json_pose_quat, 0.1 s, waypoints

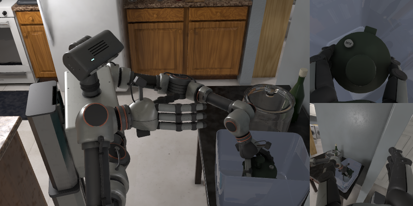R 282 -331 642, 99 11 -7, 12 -95 28, 126, tips 0 -75 145, 23 74 147, 0 74 147, -23 74 147. L 648 -203 134, 33 -45 -83, -80 -60 0, 126, tips 0 76 144, 23 -66 147, 0 -70 145, -23 -64 147. Base. Camera 80 -914 1123, 16 78 -61, 97 -23 -3
{"right": {"position": [0.282, -0.331, 0.642], "rotation": [0.059, 0.718, 0.140, 0.679], "gripper": 0.126, "thumb": [0.000, -0.075, 0.145], "index": [0.023, 0.074, 0.147], "middle": [0.000, 0.074, 0.147], "ring": [-0.023, 0.074, 0.147]}, "left": {"position": [0.648, -0.203, 0.134], "rotation": [0.133, 0.854, -0.429, 0.261], "gripper": 0.126, "thumb": [0.000, 0.076, 0.144], "index": [0.023, -0.066, 0.147], "middle": [0.000, -0.070, 0.145], "ring": [-0.023, -0.064, 0.147]}, "base": [0.000, 0.000, 0.000]}

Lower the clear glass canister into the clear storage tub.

{"right": {"position": [0.283, -0.331, 0.642]}, "left": {"position": [0.647, -0.203, 0.132], "rotation": [0.132, 0.855, -0.430, 0.260], "gripper": 0.120, "thumb": [0.000, 0.074, 0.145], "index": [0.023, -0.064, 0.147], "middle": [0.000, -0.069, 0.146], "ring": [-0.023, -0.063, 0.147]}}
